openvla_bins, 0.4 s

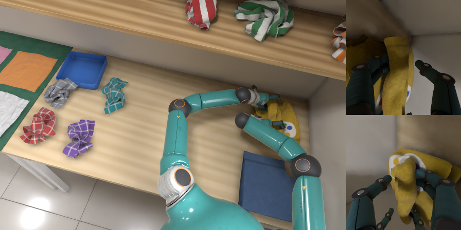R 491 70 1147, 82 20 54, -56 44 70, 50, tips 0 -34 146, 12 33 147, -12 33 147. L 505 -58 1217, 82 12 56, 56 -42 -72, 50, tips 0 34 145, 12 -33 147, -12 -33 147. Base. Camera 1842, 6 -53 -84

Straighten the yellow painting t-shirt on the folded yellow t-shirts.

114 128 128 129 119 134 108 128 128 128 128 129 128 128 129 128 114 127 128 130 119 134 108 128 129 128 128 127 128 128 127 128 128 128 128
